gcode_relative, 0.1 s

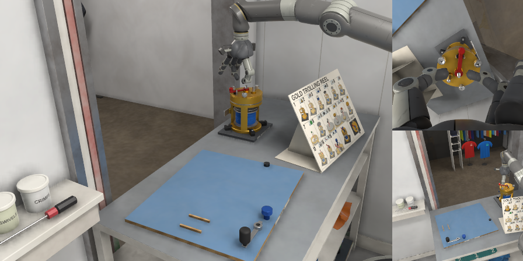R 821 -62 1040, 0 0 -100, 85 -53 0, 37, tips 0 -31 159, 30 124 157, 0 30 160, -30 117 164. Base. Camera 98 1320 1522, 52 -75 -41, -83 -56 -4

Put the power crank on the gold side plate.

G91 G1 X-10.5 Y18.6 Z-2.4 A0.1 B0.0 C3.5 S40.1
